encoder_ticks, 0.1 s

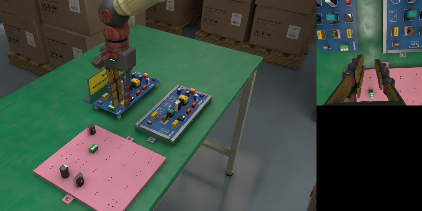R joints -14 47 18 59 0 56 94, 762 180 109, -1 -1 -100, -98 -18 1, 24. Torso joints 246. Camera 169 679 659, 53 -60 -60, -74 -67 1
1890,2578,2258,2717,2045,2688,3115,24,246

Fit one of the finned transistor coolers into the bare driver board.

1852,2651,2220,2636,2049,2731,3151,24,246
